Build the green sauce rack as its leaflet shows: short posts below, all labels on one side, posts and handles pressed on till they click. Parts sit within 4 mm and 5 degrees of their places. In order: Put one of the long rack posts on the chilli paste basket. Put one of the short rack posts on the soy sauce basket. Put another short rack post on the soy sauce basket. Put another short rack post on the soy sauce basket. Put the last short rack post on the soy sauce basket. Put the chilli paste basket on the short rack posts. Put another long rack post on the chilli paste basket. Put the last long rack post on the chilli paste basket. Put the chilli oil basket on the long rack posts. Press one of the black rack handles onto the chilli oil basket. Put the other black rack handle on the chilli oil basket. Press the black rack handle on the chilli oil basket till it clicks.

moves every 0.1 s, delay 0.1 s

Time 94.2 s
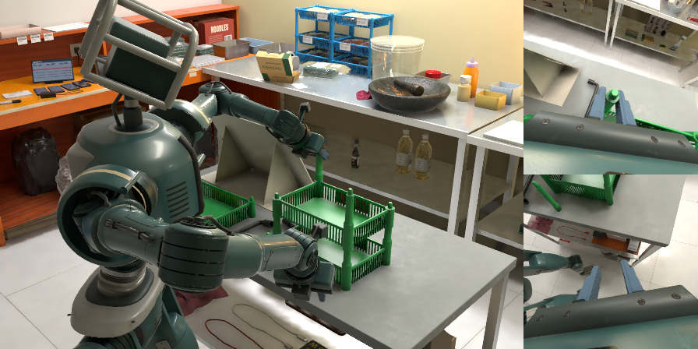C524 R521680508517582555595500470037e474604422 L540659648550563559576501435018e463622671

L500505500
L500507500
L500510500
L501512500
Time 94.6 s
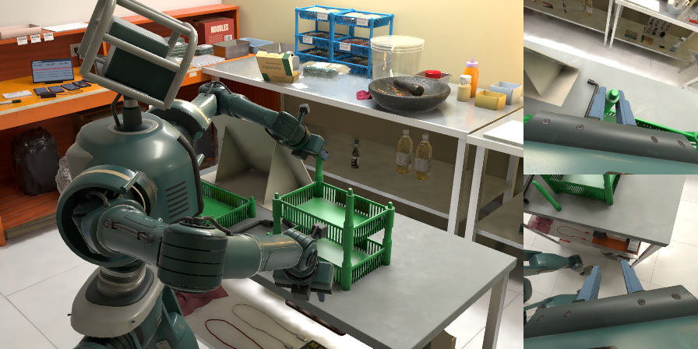C524 R521680508518582555595500470037e474604422 L540659648550562560576500435018e463622671

L501513500
L501501501499500501500
hold
hold
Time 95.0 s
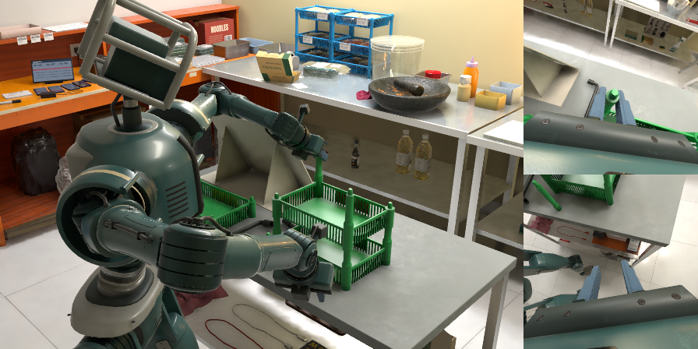C524 R521681508517582555595500470037e474604422 L541659648550563559576500435018e463622671

hold
hold
L500501500
L500501499500500501519
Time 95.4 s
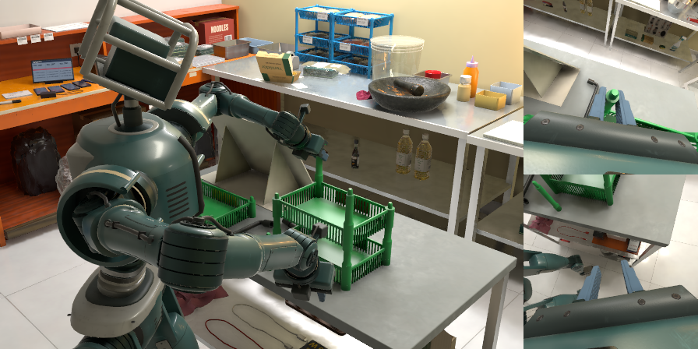C524 R521680508517582555595500470037e474604422 L540659648550563559576500435018e463622671

hold
L500500500
hold
L500494500
